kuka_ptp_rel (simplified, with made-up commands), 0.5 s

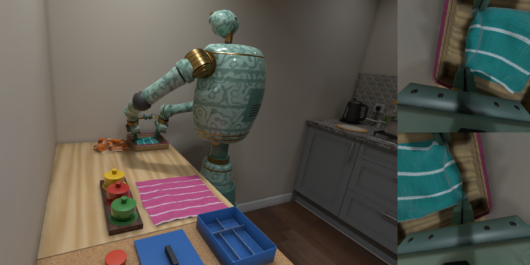R joints 43 0 -74 65 42 -82 27, 469 35 36, 38 4 -92, 83 -44 33, 2. L joints 48 27 -70 63 84 -59 -71, 525 157 33, 19 -33 -92, -87 38 -32, 3. Torso joints 451. Base. Camera -594 1129 537, 53 -80 -28, -81 -57 10

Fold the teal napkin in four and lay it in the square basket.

R: PTP_REL {A1 0.01, A2 -0.61, A3 -0.40, A4 -1.79, A5 -1.35, A6 1.65, A7 0.14}
R: GRIP(4.6)
L: PTP_REL {A1 -0.38, A2 -0.94, A3 0.14, A4 -1.61, A5 -0.93, A6 1.76, A7 -1.98}
L: GRIP(5.4)
